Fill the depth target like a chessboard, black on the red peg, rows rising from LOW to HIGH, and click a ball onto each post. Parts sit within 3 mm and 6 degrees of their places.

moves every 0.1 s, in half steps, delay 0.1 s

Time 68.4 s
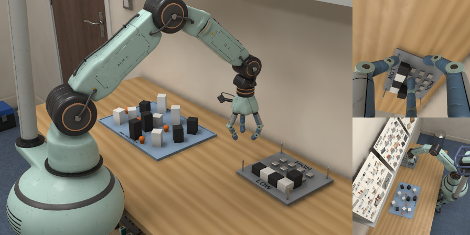C526 R550693608501600500589499546053t500466646i530517646m470518647e487577575

R420504573500508500500
R420506573500508500500
R421504575501508502500
R423504574501506502500
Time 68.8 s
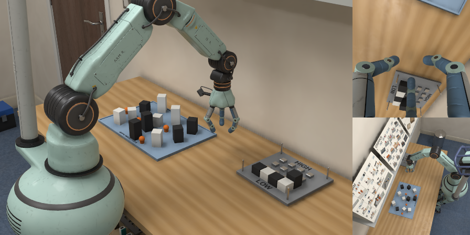C526 R532694624501600500591499541053t500466646i530517646m470518647e479575583

R423504574501506502500
R423504574501508502500
R421504575500508500500
R421506575500508500500
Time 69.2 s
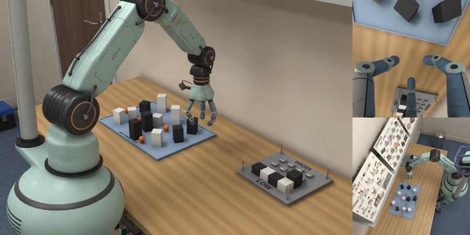C526 R515695640501600500593499536053t500466646i530517646m470518647e471575592

R420506573501508502500
R420504573501506502500
R421504575501506502500
R421504575500508500500
